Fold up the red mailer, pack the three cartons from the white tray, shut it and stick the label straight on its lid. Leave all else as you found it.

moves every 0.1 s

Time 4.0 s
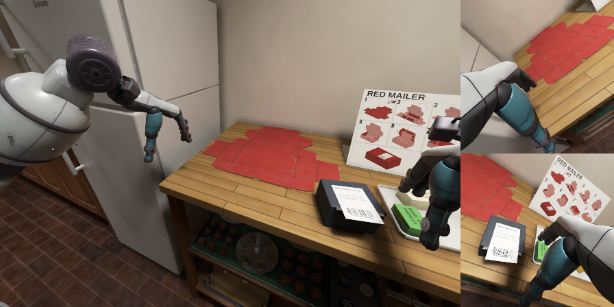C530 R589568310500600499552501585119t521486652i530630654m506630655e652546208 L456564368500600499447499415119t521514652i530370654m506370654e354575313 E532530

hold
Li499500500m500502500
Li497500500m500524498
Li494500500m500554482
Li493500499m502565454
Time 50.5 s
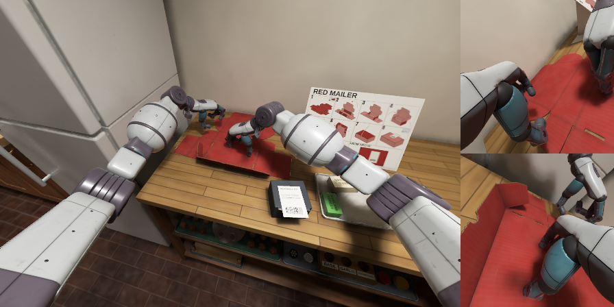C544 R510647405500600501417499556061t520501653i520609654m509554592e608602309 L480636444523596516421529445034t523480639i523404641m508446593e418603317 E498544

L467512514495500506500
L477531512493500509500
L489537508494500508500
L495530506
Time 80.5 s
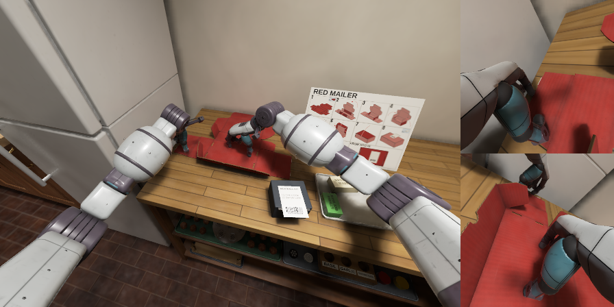C544 R510647405500600501417499557061t520500653i520609654m509554592e608602310 L442651415503600495552494415030t524476633i524405636m509446593e400620296 E498544

hold
Li501506499
hold
Li501507499
L505505501
L505504501i501507499
Li501508499
Li501509498
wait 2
L507505501i502510498
L509505500
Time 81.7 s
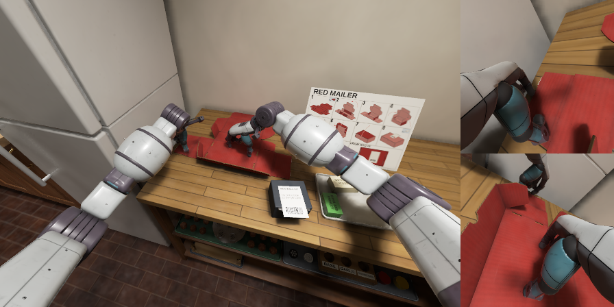C544 R510647405500600501417499556061t520500653i520609654m509554592e608602309 L442651415503600495552494415030t524476633i524405636m509446593e400620296 E498544

L509504500i502511497
L508503500
L508502501499502499500i502512496
R501520499 L508500501499502498500i502513496
L508497501498502496500i502514496
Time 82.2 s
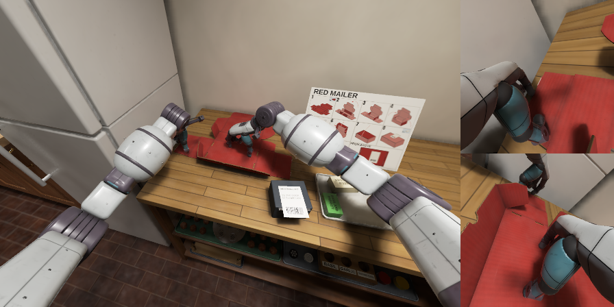C544 R510647405500600501417499557061t520499653i520608654m509554592e608602309 L442650415504600494553493415030t524476633i524405636m509446593e401620296 E498544

L508496501498502495500
L508498501i503515495
hold
hold
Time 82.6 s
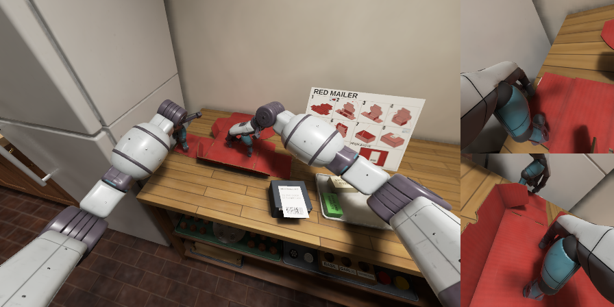C544 R510647405500600501418499557061t520499653i520608654m509554592e609602309 L442648415508599493553490416029t524476633i524406635m509446593e401620297 E498544

Li503515495
hold
L509502500499503498500
L510498499498503495500i503515496
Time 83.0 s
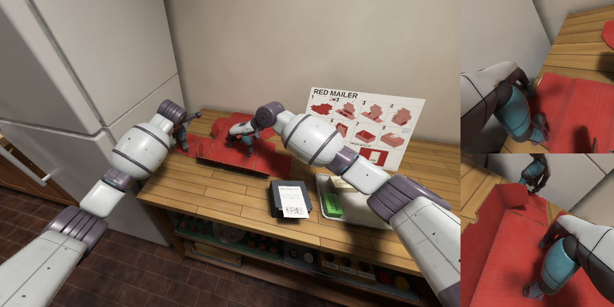C544 R510647405500600501417499556061t520499653i520608654m509554592e609602309 L442648415509599493552490416029t524476633i524406635m509446593e401620297 E498544

L511494499497503493500
L512492499497502493500i503516496
L513493499497502493500
L513494498496502492500
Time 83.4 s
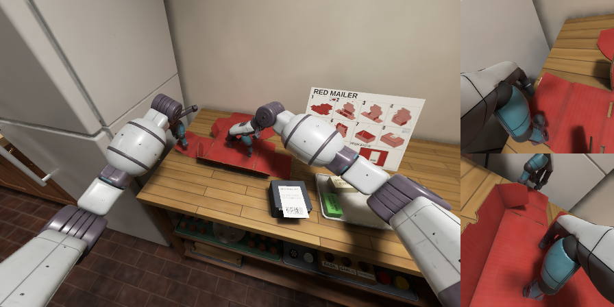C544 R510647405500600501417499556061t520500653i520608654m509554592e608602309 L444643415518598491551483416028t524476633i525409634m509446593e401619297 E498544

L513496498496503492500
L514498497496503492500i502512498
L513501497496502494500i501510499
Li500504502
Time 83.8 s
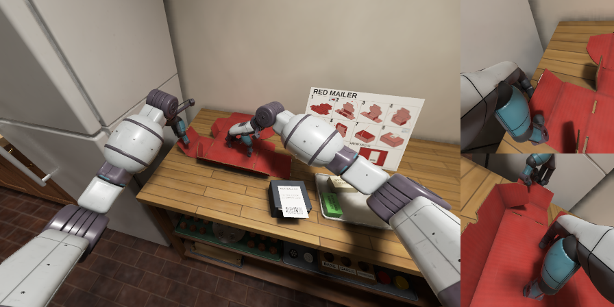C544 R510647405500600501417499556061t520500653i520609654m509554592e608602309 L448640413527595487548475416023t524476633i526419632m509446593e402619298 E498544

Li500499502
Li499497502
Li499495502
Li499493501
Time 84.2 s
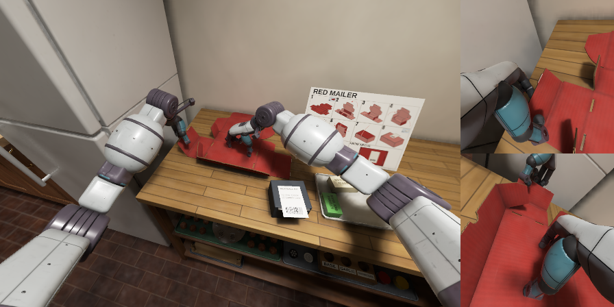C544 R510647405500600501417499556061t520501653i520609654m509554592e608602309 L448640413528595486547474416024t524476633i526416634m509445593e402619298 E498544

L501502503i499492501
Li499493500
hold
Li500498500
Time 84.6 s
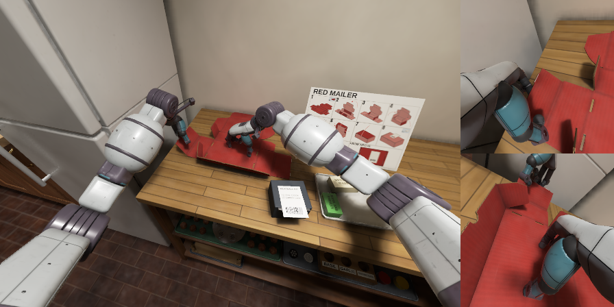C544 R510647405500600501417499556061t520500653i520609654m509554592e608602309 L448639413528595486547474416029t524476633i524407635m509446593e402619299 E498544

hold
hold
Li500501500
L497500503501500501500t498504506i499498505m500500499
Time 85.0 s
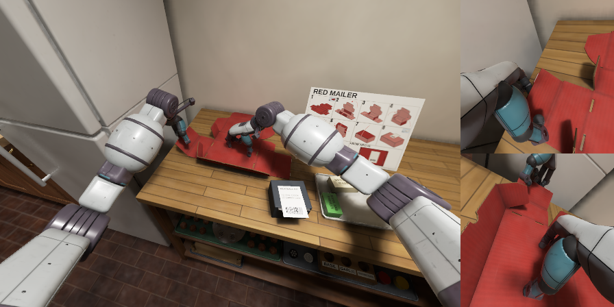C544 R510647405500600501417499556061t520500653i520609654m509554592e608602309 L448639413528595486547474416029t524476633i524406635m509446593e402619299 E498544

L490493505502500505500t495507511i497493512
L483490504501499505500t497509514i497491516
L479493499497497499500t500507512i499493514e487493499
L479502491494496492500t503507508i501500508m500500501
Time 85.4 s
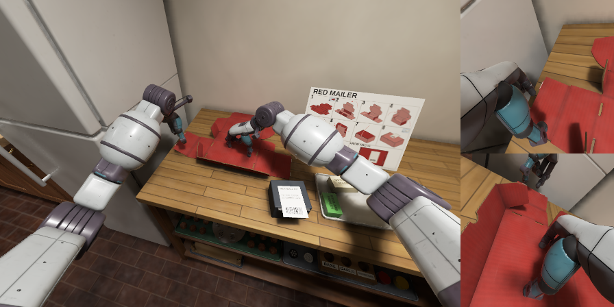C544 R510647405500600501417499556061t520501653i520609654m509554592e608602309 L443636413525596487549476416045t521486649i521395653m509446592e399617299 E498544

L479507487493495488500t503505504i501499502
L485511486493497486500t500503502
L491516488494500486500
L501519490497504488500
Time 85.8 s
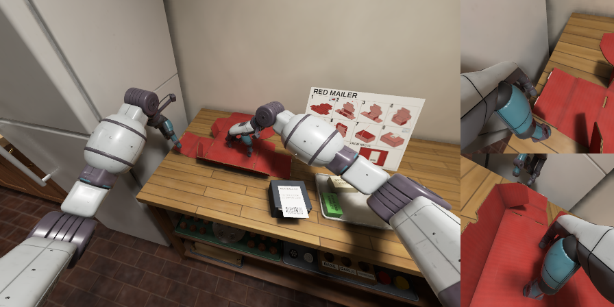C544 R510647405500600501417499556061t520500653i520609654m509554592e608602309 L437638407542589481547461421050t522491653i522394655m509446593e395620293 E498544

L512516491500507490500t499500500
L522510492502509492500
L527507491502509493500
L527505492503509492500i499500499
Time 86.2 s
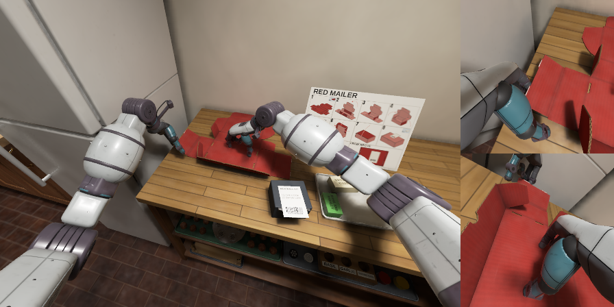C544 R510647405500600501417499556061t520500653i520609654m509554592e608602309 L444641403549584478533458416051t521491653i522393655m509446593e396625289 E498544

L526506491503511490500
L527512490504515488500
R500521500 L529517489504517487500i501502500
L524515491505516488500
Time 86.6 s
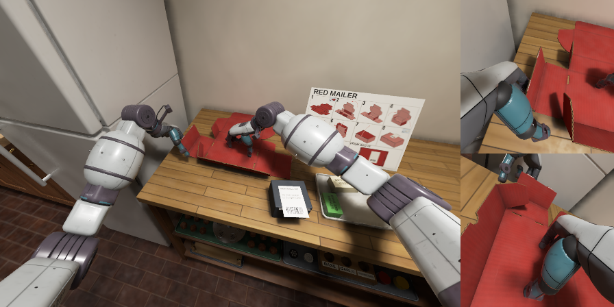C544 R510647405500600501418499557061t519500653i520609654m509554592e608602310 L453642398556579474513461409050t521491653i521394654m509446593e398629285 E498544

L512500496508516491500i501500501
R500520500 L508495497510516495500
L508491497511515500500
L511488497511513505500
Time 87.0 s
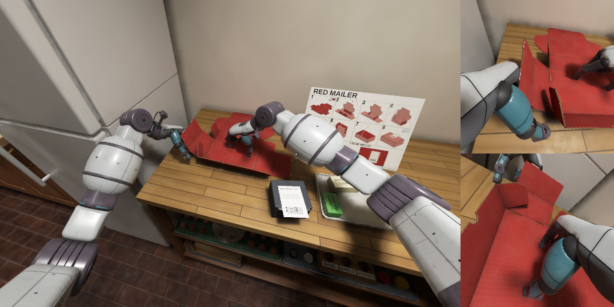C544 R510647405500600501417499556061t520500653i520609654m509554592e608602309 L457639396556578473490473404051t521491653i521392655m509446593e397631282 E498544

R501520499 L514488497510512511500
L518488496509510514500i501502500
L521490495509508516500i501502500
L523493494508507516500i501502500
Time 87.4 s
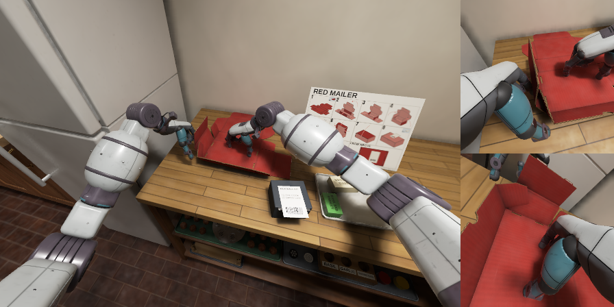C544 R510647405500600501417499556061t520500653i520609654m509554592e608602309 L463635393538590478480484403051t521491653i521392655m509446593e396628284 E498544

L527495494508507517500
L525497495506505514500i501503500
L516500498503503508500
L498501503500501501500
